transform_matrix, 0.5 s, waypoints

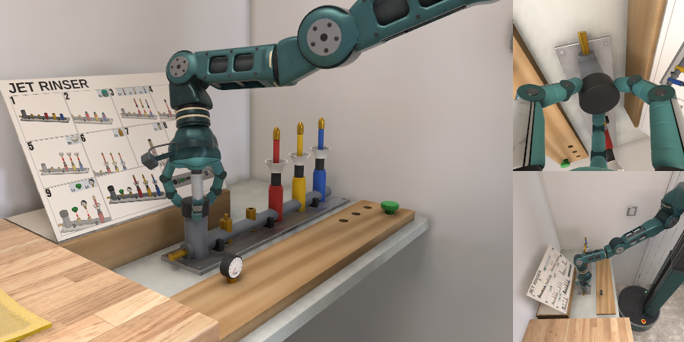R 531 339 95, 24 -9 -97, 92 -29 26, 48, tips 0 -32 151, 27 16 152, -28 16 152. Base. Camera -284 673 382, 84 -48 -25, -50 -87 0
matrix: 0.305 0.920 0.244 0.531 0.952 -0.293 -0.086 0.339 -0.008 0.259 -0.966 0.095; gripper: 0.048; thumb: 0.000 -0.032 0.151; index: 0.027 0.016 0.152; middle: -0.028 0.016 0.152
base: 0.000 0.000 0.000

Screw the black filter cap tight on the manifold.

matrix: 0.933 0.347 0.093 0.531 0.359 -0.902 -0.238 0.338 0.002 0.255 -0.967 0.096; gripper: 0.033; thumb: 0.000 -0.009 0.142; index: -0.002 0.000 0.136; middle: 0.002 -0.001 0.136
